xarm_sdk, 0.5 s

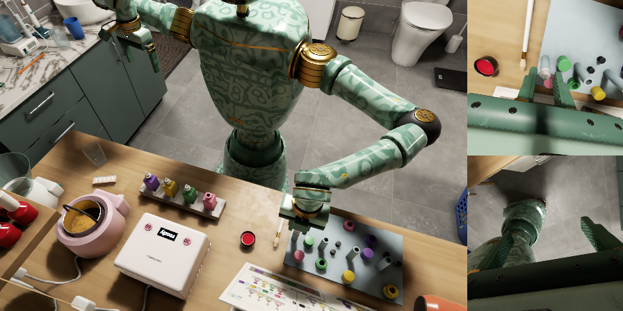R 289 -281 284, 0 0 -100, 0 -100 0, 110. L 461 391 96, 0 0 -100, -21 98 0, 26. Base. Camera 792 431 805, -50 -36 -79, -54 84 -4
right.set_servo_cartesian([288.8, -281.1, 284.3, 180.0, 0.1, 0.0])
right.set_gripper_position(850)
left.set_servo_cartesian([460.9, 390.7, 95.6, 179.8, 0.2, -167.8])
left.set_gripper_position(202)
base.move(0.0, 0.0, 0.0)

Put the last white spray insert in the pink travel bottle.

left.set_servo_cartesian([461.3, 390.7, 95.9, 179.8, 0.2, -167.8])
left.set_gripper_position(2)
base.move(0.2, -0.2, 0.0)
